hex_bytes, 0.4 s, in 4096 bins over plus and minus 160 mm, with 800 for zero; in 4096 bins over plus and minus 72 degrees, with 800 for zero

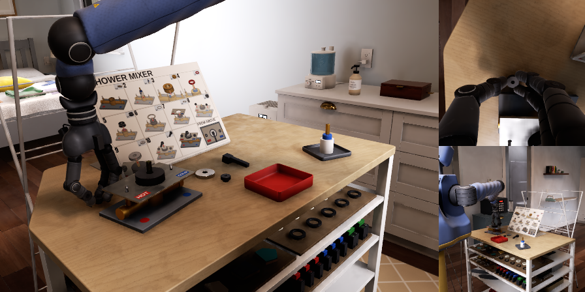R -299 388 790, 1 100 2, 58 -3 82, 12, tips 0 -20 176, 15 15 178, -15 15 178. Camera 420, -1 33 94, 100 4 0

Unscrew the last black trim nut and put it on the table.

8007FA838806802803FFF800800800800800800800800800
